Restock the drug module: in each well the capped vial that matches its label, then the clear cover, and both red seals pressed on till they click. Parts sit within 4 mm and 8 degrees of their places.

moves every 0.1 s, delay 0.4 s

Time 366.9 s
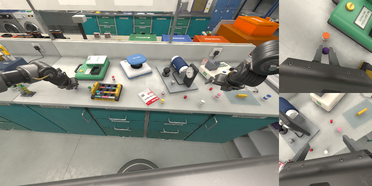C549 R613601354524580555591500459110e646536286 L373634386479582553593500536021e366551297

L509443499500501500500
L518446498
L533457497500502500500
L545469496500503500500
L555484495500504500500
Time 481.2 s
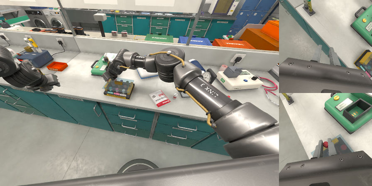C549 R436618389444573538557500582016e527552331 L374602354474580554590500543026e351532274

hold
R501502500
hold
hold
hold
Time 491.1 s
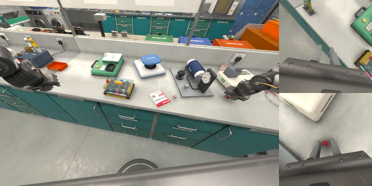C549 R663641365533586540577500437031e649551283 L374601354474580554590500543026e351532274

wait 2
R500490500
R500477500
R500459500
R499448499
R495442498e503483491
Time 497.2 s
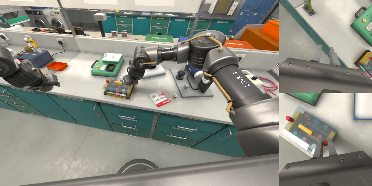C549 R480620379473586544585500552017e556540337 L374602354474580554590500543026e351533274

hold
hold
R501502500
R501506500
R501509500
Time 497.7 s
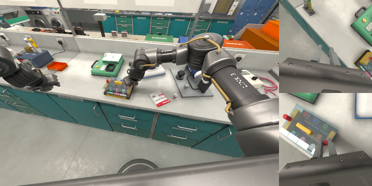C549 R480623379473586544586500552017e556542337 L374602354474580554590500543026e351532274

R501512500
R501514500
R501516500
R501517500
hold
hold
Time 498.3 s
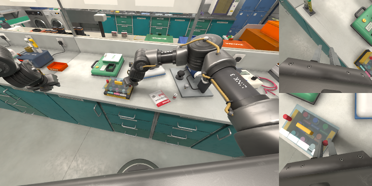C549 R480623379473585545586500552017e556543338 L374602354474580554590500543026e351533274

R501512500
R501507500
R501502500
R501499500
R501498500
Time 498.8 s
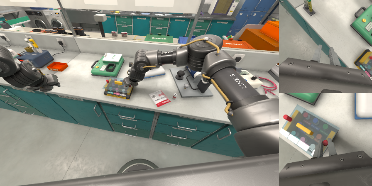C549 R480623380472584546586500551017e556544339 L374602354474580554590500543026e351533275

hold
hold
R501499500
R501500500500500500510
hold
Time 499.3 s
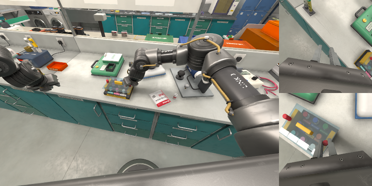C549 R480623379473586544586500552017e556543337 L374602354474580554590500543026e351532273

hold
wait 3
R500490499
R500479499
R502464496e502473497
R505459490500500500533e508467495
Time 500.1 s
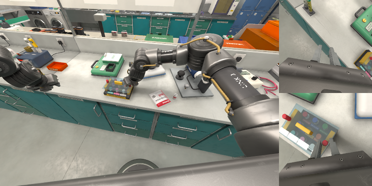C549 R481623379473586544586500552026e556543337 L374602354474580554590500543026e351532274

R512461479
R519472468
R526483457
R531490451
R531494449
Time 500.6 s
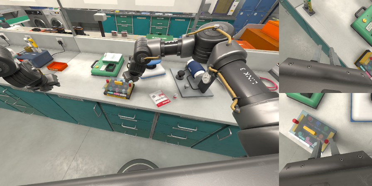C549 R482610377473585544586500552026e558534336 L374602354474580554590500543026e351532274

R530495451
R523497461
R516498473
R508500486
hold
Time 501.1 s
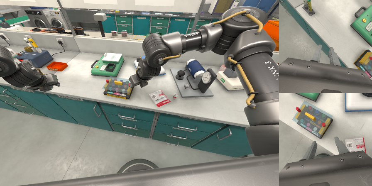C549 R494603356473585545586500552059e569525334 L374601354474580554590500543026e351532274

hold
hold
hold
hold
hold
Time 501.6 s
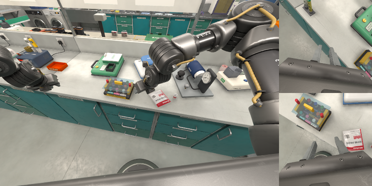C549 R500602347473585544586500552059e573522333 L374602354474580554590500543026e351532274

hold
hold
hold
hold
hold
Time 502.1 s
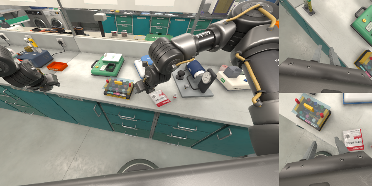C549 R500602347473586544586500552059e573522333 L374602354474580554590500543026e351532274

hold
hold
hold
hold
hold
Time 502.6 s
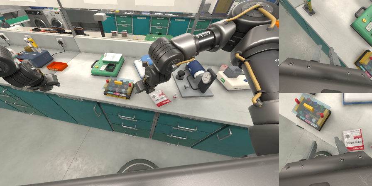C549 R500602347473586544586500552059e573522333 L374602354474580554590500543026e351532274

done
